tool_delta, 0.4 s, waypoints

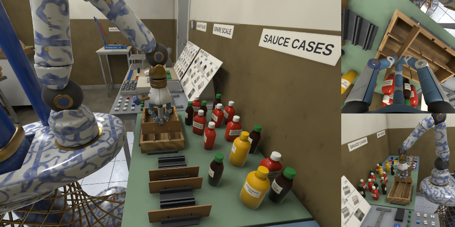R -38 355 510, 2 100 -6, -11 6 99, 0, tips 0 -9 146, 6 5 145, -6 5 145. Base. Camera 465, 0 53 85, 100 0 0

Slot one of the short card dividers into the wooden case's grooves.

R501502542500500500499t500513493i488491491m512490491 B500500500
